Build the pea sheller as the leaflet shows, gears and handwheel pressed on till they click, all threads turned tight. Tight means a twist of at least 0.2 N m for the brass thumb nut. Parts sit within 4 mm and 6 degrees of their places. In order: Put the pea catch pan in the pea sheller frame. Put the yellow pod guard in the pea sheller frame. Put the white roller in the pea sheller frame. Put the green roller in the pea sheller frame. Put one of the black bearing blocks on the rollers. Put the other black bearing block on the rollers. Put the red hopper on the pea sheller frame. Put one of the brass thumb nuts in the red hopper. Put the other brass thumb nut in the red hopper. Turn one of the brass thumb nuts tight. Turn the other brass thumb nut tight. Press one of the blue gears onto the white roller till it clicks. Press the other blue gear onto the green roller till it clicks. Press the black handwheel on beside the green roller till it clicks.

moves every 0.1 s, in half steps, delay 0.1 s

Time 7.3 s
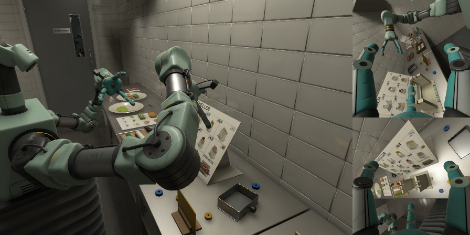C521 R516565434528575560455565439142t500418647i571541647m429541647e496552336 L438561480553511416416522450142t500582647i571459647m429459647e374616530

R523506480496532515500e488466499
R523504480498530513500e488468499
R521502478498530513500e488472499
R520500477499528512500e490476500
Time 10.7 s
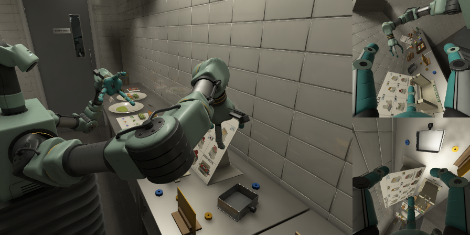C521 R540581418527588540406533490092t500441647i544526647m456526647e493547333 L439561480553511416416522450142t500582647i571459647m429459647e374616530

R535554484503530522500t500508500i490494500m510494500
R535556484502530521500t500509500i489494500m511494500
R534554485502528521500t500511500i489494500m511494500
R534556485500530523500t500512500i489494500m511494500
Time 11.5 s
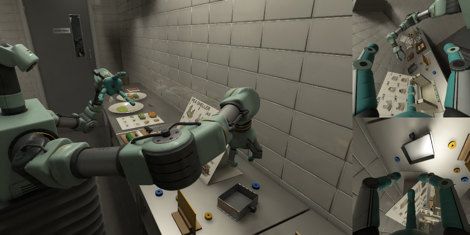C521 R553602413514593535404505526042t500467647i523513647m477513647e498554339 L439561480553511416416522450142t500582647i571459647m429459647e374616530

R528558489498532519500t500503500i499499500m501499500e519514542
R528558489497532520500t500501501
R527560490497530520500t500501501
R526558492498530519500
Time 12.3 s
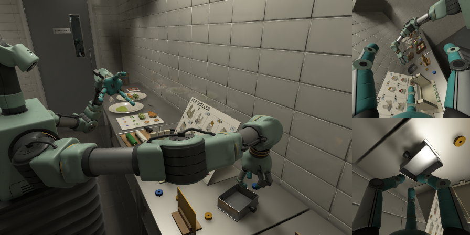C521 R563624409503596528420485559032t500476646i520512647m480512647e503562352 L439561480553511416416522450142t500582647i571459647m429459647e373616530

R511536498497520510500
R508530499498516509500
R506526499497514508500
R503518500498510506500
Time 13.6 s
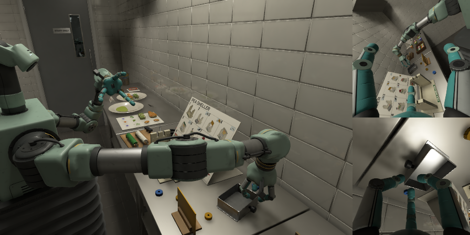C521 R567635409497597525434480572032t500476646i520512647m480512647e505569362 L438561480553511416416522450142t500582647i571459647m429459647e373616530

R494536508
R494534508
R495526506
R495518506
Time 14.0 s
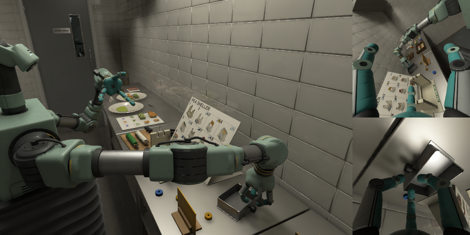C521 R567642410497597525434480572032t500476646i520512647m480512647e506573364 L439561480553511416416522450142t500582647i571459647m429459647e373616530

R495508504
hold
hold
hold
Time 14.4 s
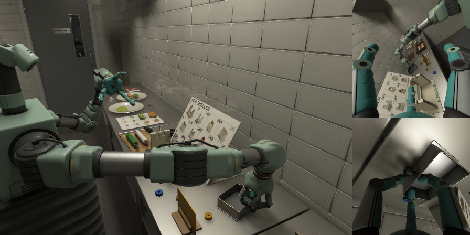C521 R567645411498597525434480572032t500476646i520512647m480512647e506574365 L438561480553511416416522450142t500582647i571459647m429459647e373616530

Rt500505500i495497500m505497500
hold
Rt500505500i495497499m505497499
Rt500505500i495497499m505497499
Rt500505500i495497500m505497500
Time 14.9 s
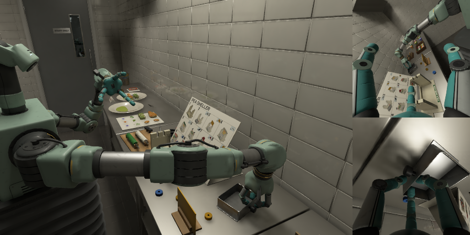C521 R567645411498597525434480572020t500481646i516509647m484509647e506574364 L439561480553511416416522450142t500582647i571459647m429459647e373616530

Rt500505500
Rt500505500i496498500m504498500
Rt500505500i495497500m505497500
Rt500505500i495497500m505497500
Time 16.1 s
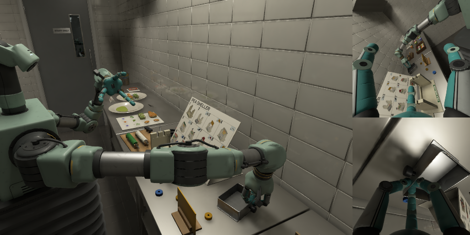C521 R567645411498597525434480572000t500492645i505504646m495504646e506574364 L439561480553511416416522450142t500582647i571459647m429459647e373616530

R496468499
R494460498
R493458500
R494466498
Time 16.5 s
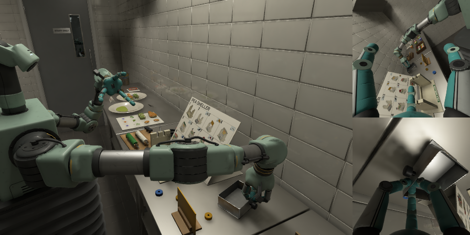C521 R567640411498597525434480572000t500492645i505504646m495504646e506572364 L439561480553511416416522450142t500582647i571459647m429459647e373616530

hold
hold
R494494501
hold
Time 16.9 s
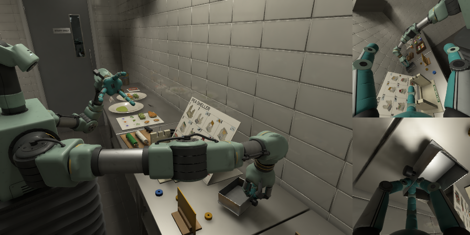C521 R567637410498597525434480572000t500492645i505504646m495504646e505570363 L439561480553511416416522450142t500582647i571459647m429459647e373616530

hold
hold
hold
R493494500
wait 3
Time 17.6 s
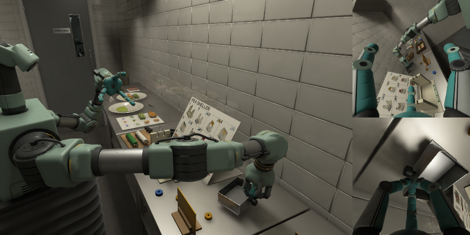C521 R567637411498597525434480572000t500492645i505504646m495504646e505570363 L439561480553511416416522450142t500582647i571459647m429459647e373616530

hold
L498498499500500503500
L501498496501498508500
L506500492504498515500
L508500489506496522500e501462518
L513502490508494529500e499448524
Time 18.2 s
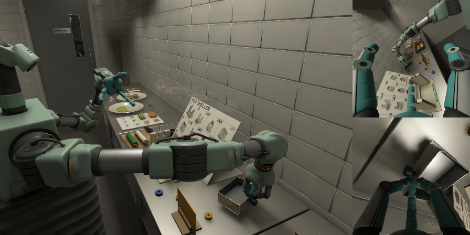C521 R567637411498597525434480572000t500492645i505504646m495504646e505570363 L439561479553514416416519450142t500582647i571459647m429459647e374614531

L516504489509490534500e497436528
L519508492510486540500e497428528
L520512497511478546500e491420528
L521516506512472551500e486412529
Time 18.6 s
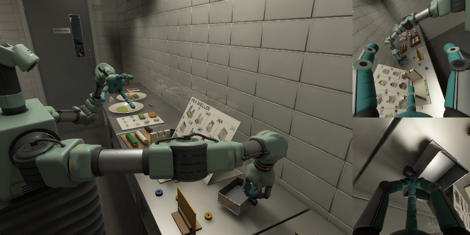C521 R567637411498597525434480572000t500492645i505504646m495504646e505570363 L443563477553528420416504446142t500582647i571459647m429459647e374604535

L521518516510464553500e482406527
L518520529510458553500e474398525
L513520542510450553500e466396522
Re502504514 L510518557509440552500e460392517
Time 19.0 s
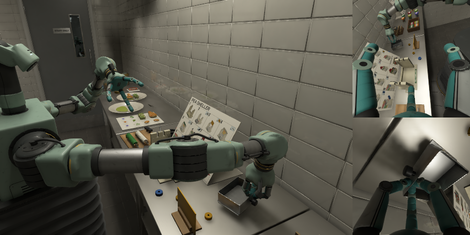C521 R567637411498597525434480572000t500492645i505504646m495504646e505570363 L447567480555550433430483431142t500582647i571459647m429459647e370587540

L503514572507432548500e453396512
L497512588505426544500e447400508
L488508599501420538500e442402501
L478502609499416534500e437410498
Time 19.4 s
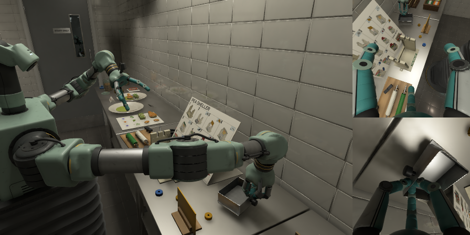C521 R567637411498597525434480572000t500492645i505504646m495504646e505570363 L449571492558570457469471410142t500582647i571459647m429459647e362569543

L469498617497414528500e432420494
L460492620494414521500e430428490
L453490620492414514500e430436487
L445486616490416510500e431446486
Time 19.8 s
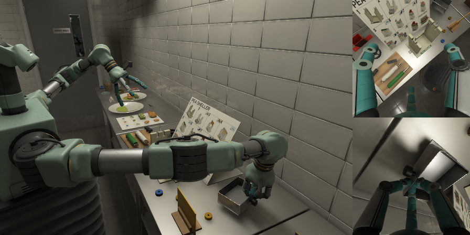C521 R567637411498597525434480572000t500492645i505504646m495504646e505570363 L445572513558580486523467408142t500582647i571459647m429459647e350554542

L440486610491420506500e434456485
L436486602489426502500e439464484
L439488592490432500500e444472485
L441488581490438497500e451478486
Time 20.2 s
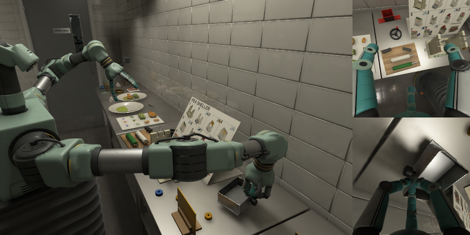C521 R567637411498597525434480572000t500492645i505504646m495504646e505570363 L435570534555583509565464433142t500582647i571459647m429459647e337545539

L446490569491446496500e460484487
L452490557492456494500e466488489
L459492544494466495500e473492492
L469494532495474496500e484494495
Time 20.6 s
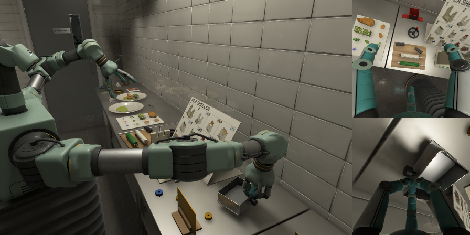C521 R567637411498597525434480572000t500492645i505504646m495504646e505570363 L425568547552582523582459461142t500582647i571459647m429459647e327542536

L478496519497482498500
L488498509
hold
hold
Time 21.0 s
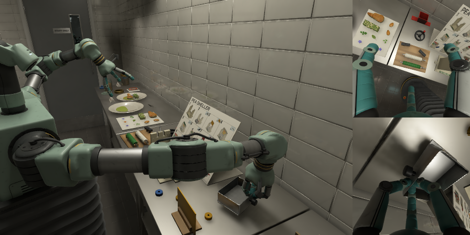C521 R567637411498597525434480572000t500492645i505504646m495504646e505570363 L421568552550582527586456473142t500582647i571459647m429459647e324542535

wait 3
L495496496
hold
L495494496
hold
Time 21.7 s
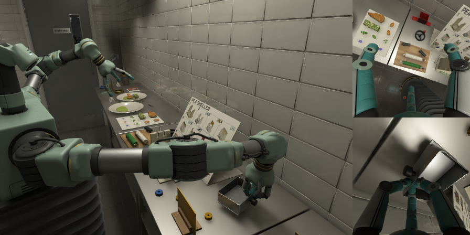C521 R567637411498597525434480572000t500492645i505504646m495504646e505570363 L421568552550582527586456473142t500582647i571459647m429459647e324542535

hold
hold
R486480505501488496500
R478460513500472493500
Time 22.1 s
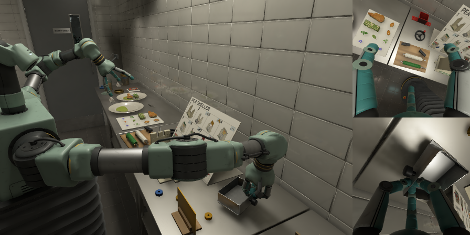C521 R567637411498597525434480572000t500492645i505504646m495504646e505570363 L421567552550582527586456473142t500582647i571459647m429459647e324542535

R458428526499448484500
R441404538496428479500 L496498499
R420388547495410474500
R405384553494402471500
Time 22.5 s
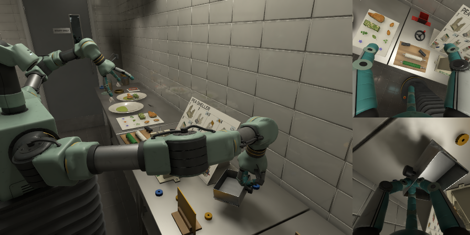C521 R560625416500597523412488547000t500492645i505504646m495504646e504563359 L421567552550582527586456473142t500582647i571459647m429459647e324542535

R389390554492396471500
R381400555492396471500
R372414554489396474500e480434503
R365426553489396474500e480436510
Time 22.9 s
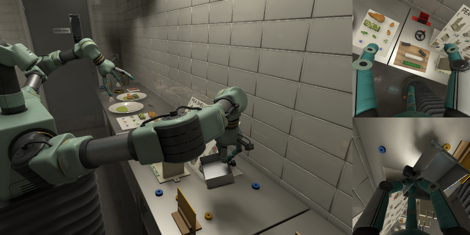C521 R541607426504598520401507486000t500492645i505504646m495504646e501551354 L421568552550582527586456473142t500582647i571459647m429459647e324542535

R359438551488396476500
R353446552487394478500
R349458551484394478500
R347466550484394478500
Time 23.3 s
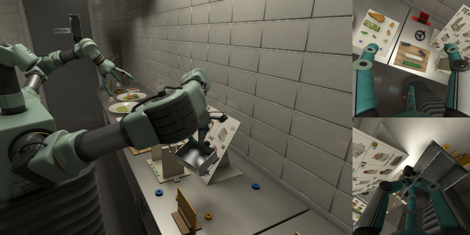C521 R516596435508598516432517429000t500492645i505504646m495504646e497540355 L421568552550582527586456473142t500582647i571459647m429459647e324542535

R347478547483396480500
R345486546482396481500
R345498546482396481500
R345506543480394483500
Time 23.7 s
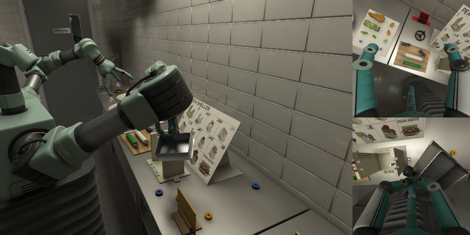C521 R489593443512598512491513401000t500492645i505504646m495504646e494531365 L421568552550582527586456473142t500582647i571459647m429459647e324542535

R346520542479394484500e466460615
R347530540476396485500
R353546539478396486500
R362562537478396486500
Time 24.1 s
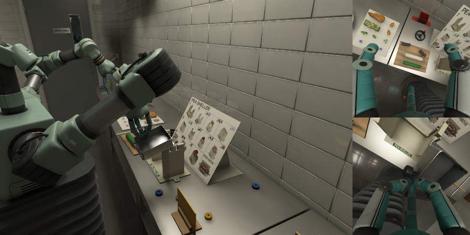C521 R462597451516598508553498415000t500492645i505504646m495504646e488523384 L421568552550582527586456473142t500582647i571459647m429459647e324542535

R382584531477396488500
R404604525474396488500
R441620516473398490500
R478626506474402491500
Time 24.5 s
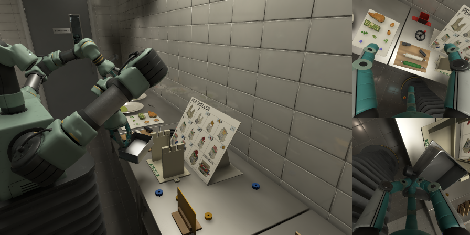C521 R442613457520598505592483465000t500492645i505504646m495504646e479525409 L420568552550582527586456473142t500582647i571459647m429459647e324542535

R515618496476412492500
R537600490478422493500
R544576488482436494500
R543556490485450496500
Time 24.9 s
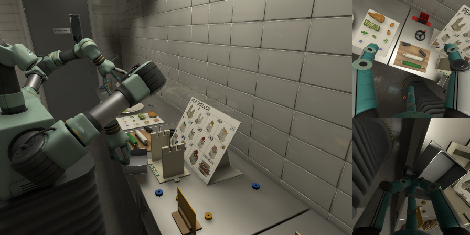C521 R444633457523597501595477520000t500492645i505504646m495504646e477535422 L421568552550582527586456473142t500582647i571459647m429459647e324542535

R532538491491464498500
R523522492494476498500
R512510494
hold
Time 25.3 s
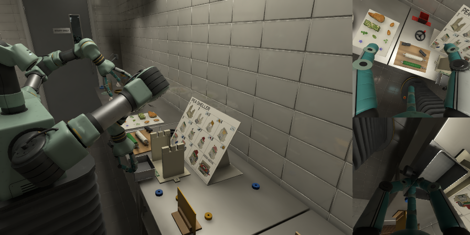C521 R450641456524597500588478542000t500492645i505504646m495504646e479539423 L420568552550582527586456473142t500582647i571459647m429459647e324542535

hold
hold
R500496497501500498500
hold
hold
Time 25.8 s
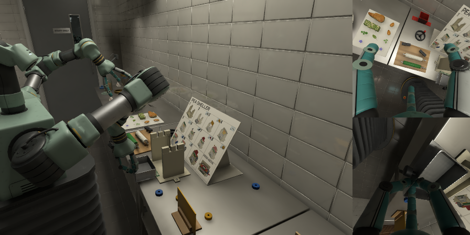C521 R450641456524597500588478542000t500492645i505504646m495504646e479539423 L420568552550582527586456473142t500582647i571459647m429459647e324542535

R500498497501500498500
R506498499502500497500
R516498502
R528498509502500497500
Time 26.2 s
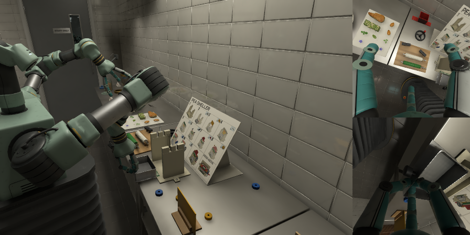C521 R450641456525597501588477542000t500492645i505504646m495504646e479539423 L420568552550582527586456473142t500582647i571459647m429459647e324542535

R540498513
R539498514
R532496511
R518496506
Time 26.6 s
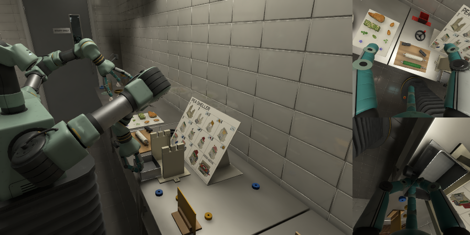C521 R456641458526596501587475542000t500492645i505504646m495504646e481539421 L420568552550582527586456473142t500582647i571459647m429459647e324542535

hold
hold
hold
hold
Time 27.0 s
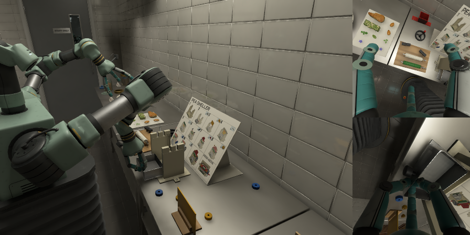C521 R459641460526596501587475542000t500492645i505504646m495504646e482540420 L420568552550582527586456473142t500582647i571459647m429459647e324542535

hold
hold
R501498496
R504498495
R505498494
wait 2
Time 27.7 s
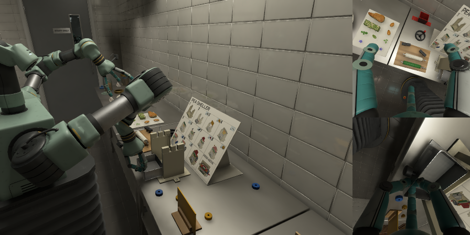C521 R459642459526596501587475542000t500492645i505504646m495504646e482540420 L420568552550582527586456473142t500582647i571459647m429459647e324542535

hold
R498500499
R500502500
R508506503
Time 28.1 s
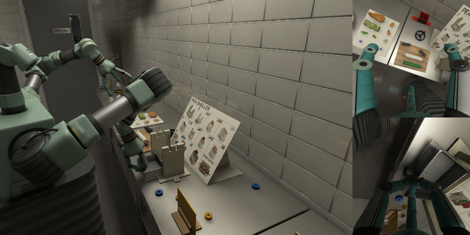C521 R460642459526596502587475542000t500492645i505504646m495504646e482540420 L420568552550582527586456473142t500582647i571459647m429459647e324542535

R518506509
R534504515
R547500520
R558496523
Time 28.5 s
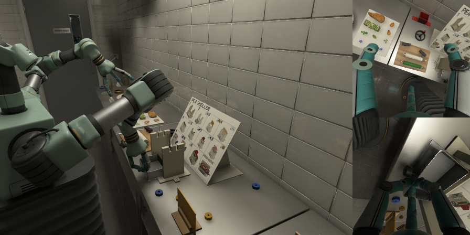C521 R463643462526596502587475542000t500492645i505504646m495504646e483541420 L420568552550582527586456473142t500582647i571459647m429459647e324542535

R560496523
R559498522
R550498520
R536498515
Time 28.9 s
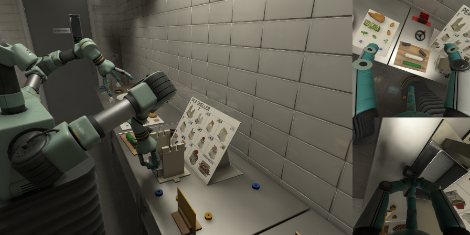C521 R474643466526596501587476542000t500492645i505504646m495505646e485542417 L420568552550582527586456473142t500582647i571459647m429459647e324542535

R524498508
hold
R506498499
hold
